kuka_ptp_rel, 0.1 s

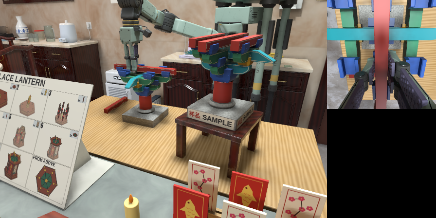R joints 44 107 -81 72 -76 104 -81, 814 -61 229, 0 1 -100, 93 37 0, 19. Torso joints 614. Base. Camera 1338 696 421, -62 -68 -39, -74 68 -2

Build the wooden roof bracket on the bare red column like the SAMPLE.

GRIP(34.6)
